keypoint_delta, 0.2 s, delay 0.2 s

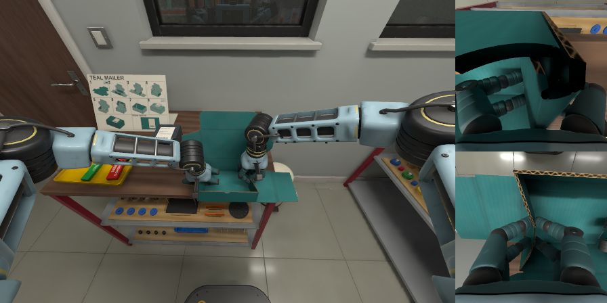R 84 492 348, -1 100 1, -100 -1 -4, 0, tips 19 -2 129, 19 12 128, -19 7 128, -19 -7 127. L -96 533 360, 1 96 29, -100 0 2, 17, tips 19 16 107, 19 -17 108, -19 -13 104, -19 16 106. Base. Head 0 46. Camera 1293, 0 72 70, 100 0 0

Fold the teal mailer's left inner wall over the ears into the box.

R500506502501500497501500497t501511494i500485493m500487494r500513494 L496500500517500500483500500t500496498i500509496m500510494r500490494 B500500500
